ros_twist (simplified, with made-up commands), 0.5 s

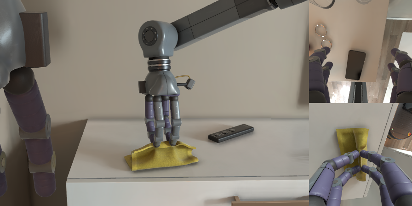R 439 -701 66, -6 23 -97, -23 94 24, 0, tips 22 -11 176, 22 8 177, -22 10 176, -22 -9 175. L 617 -14 276, 0 0 -100, 0 -100 0, 151, tips 22 88 176, 22 -88 176, -22 -88 176, -22 88 176. Camera 513 211 444, -5 -95 -29, -100 5 1

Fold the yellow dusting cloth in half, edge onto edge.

right_twist: {linear: {x: 0.002, y: -0.026, z: -0.035}, angular: {x: 0.13, y: 0.03, z: 0.00}}
right_gripper: {position: 0.000}
right_thumb: {thumb_x: 0.000, thumb_y: 0.000, thumb_z: 0.000}
right_index: {index_x: 0.000, index_y: 0.000, index_z: 0.000}
right_middle: {middle_x: 0.000, middle_y: 0.000, middle_z: 0.000}
right_ring: {ring_x: 0.000, ring_y: 0.000, ring_z: 0.000}
left_twist: {linear: {x: 0.000, y: -0.001, z: 0.000}, angular: {x: 0.00, y: 0.00, z: 0.00}}
left_gripper: {position: 0.151}
left_thumb: {thumb_x: 0.000, thumb_y: 0.000, thumb_z: 0.000}
left_index: {index_x: 0.000, index_y: 0.000, index_z: 0.000}
left_middle: {middle_x: 0.000, middle_y: 0.000, middle_z: 0.000}
left_ring: {ring_x: 0.000, ring_y: 0.000, ring_z: 0.000}
